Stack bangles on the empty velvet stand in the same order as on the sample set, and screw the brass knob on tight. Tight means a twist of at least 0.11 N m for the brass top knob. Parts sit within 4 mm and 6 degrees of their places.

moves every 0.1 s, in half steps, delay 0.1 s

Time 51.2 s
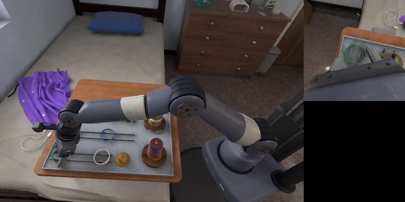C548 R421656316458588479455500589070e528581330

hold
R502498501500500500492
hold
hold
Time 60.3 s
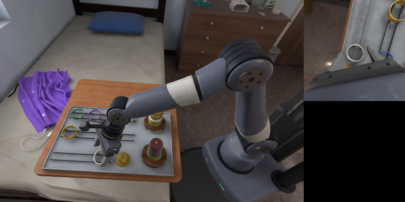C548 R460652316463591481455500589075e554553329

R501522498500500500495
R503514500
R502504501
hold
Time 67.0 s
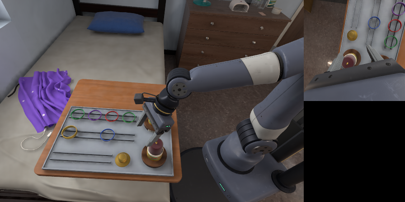C548 R495628328461590483460500592075e592539332

R413528548500510503500
R411526547500510503500
R411526547500510503500
R411526547500512503500
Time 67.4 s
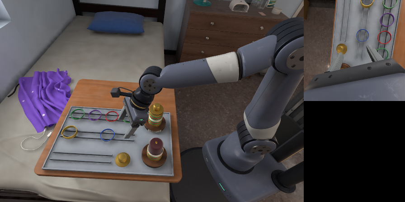C548 R476634338459590486467500594075e573544336

R414526546500512503500
R416526548500510503500
R414526546500510503500
R414526546500510503500
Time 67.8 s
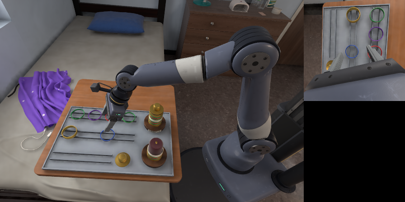C548 R457640348457590489475500597075e556553340

R411526547500510503500
R414524546500510503500
R417524546500510503500
R422522543500510503500
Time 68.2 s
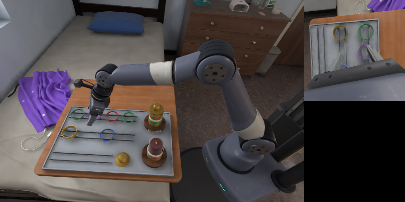C548 R438646358456589492482500598075e540567346

R429520538500510503500
R446514529500508503500
R467508519
R485502509
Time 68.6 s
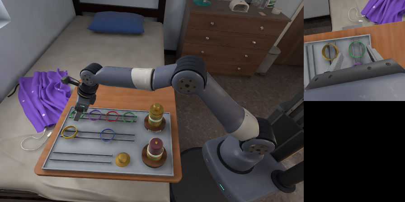C548 R424650365454589495488500599075e530580349

hold
hold
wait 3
R503496500
hold
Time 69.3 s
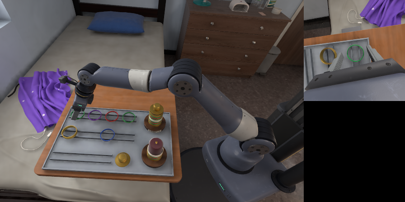C548 R423651366454589495488500599075e530580349

hold
hold
R501510498
R501522498498502499500
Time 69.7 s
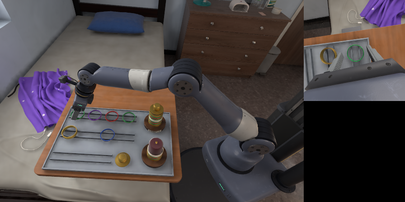C548 R423651366454589495488500599075e530580349

R501524498
R501518498500500500495
R501510498
R503504500
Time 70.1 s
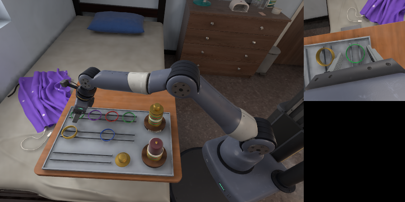C548 R423656366455589495489500599070e529582349

hold
hold
R500498500499500502492
hold
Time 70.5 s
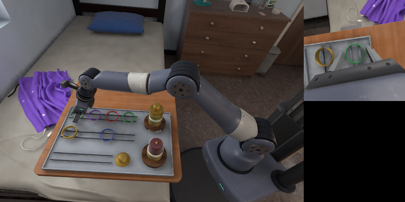C548 R423656366454589494489500599062e529582349

R503498500500500500492
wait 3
R502498501500500500493
hold
hold
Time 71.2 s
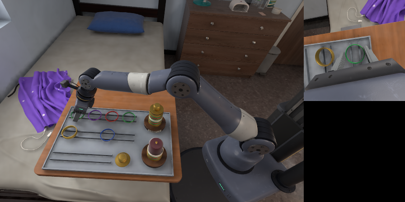C548 R423656366455589494489500599059e529582349

R501498498500500500504
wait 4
R510480498
R520462491500498500500
R547456476500494500500
